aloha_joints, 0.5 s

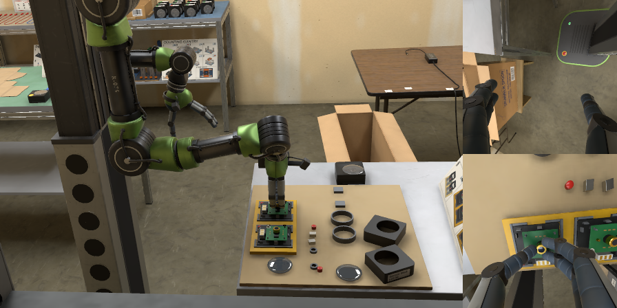R joints 0 -6 108 41 -99 98, 423 -148 988, 0 0 -100, 0 -100 0, 6, tips 0 -13 144, 12 12 146, -12 10 146. L joints 0 -57 145 0 -108 0, 137 220 1030, 34 0 -94, -94 0 -34, 126, tips 0 75 145, 12 -74 147, -12 -74 147. Torso joints 811. Base. Camera 489 -1396 1762, -13 88 -45, 99 11 -6
[0.000, -0.991, 2.522, 0.002, -1.886, -0.003, 1.00, 0.000, 0.075, 0.145, 0.012, -0.074, 0.147, -0.012, -0.074, 0.147, -0.006, -0.103, 1.886, 0.708, -1.727, 1.711, 0.05, 0.000, -0.013, 0.144, 0.012, 0.012, 0.146, -0.012, 0.010, 0.146, 0.811, 0.000, 0.000, 0.000]

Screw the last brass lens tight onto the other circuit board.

[-0.001, -0.990, 2.522, 0.002, -1.886, -0.001, 1.00, 0.000, 0.075, 0.145, 0.012, -0.074, 0.147, -0.012, -0.074, 0.147, -0.150, -0.259, 2.029, 0.198, -1.099, 2.840, 0.00, 0.000, -0.008, 0.142, 0.012, 0.009, 0.145, -0.012, 0.006, 0.145, 0.811, 0.000, 0.000, 0.000]
